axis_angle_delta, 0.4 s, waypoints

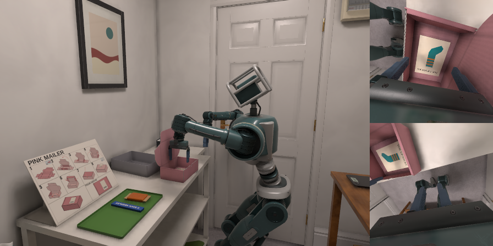R 354 -209 152, 1 26 -97, -8 -96 -26, 30. L 468 2 105, 0 0 -100, 100 -7 0, 108. Base. Camera -57 1318 574, 34 -93 -17, -94 -34 -1

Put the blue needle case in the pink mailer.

right position: 0.0 0.0 0.0
left position: -0.8 11.1 1.7; rotation: 0.00 -0.03 1.00 8.4; gripper: 5.5
base: 0.0 0.0 0.0
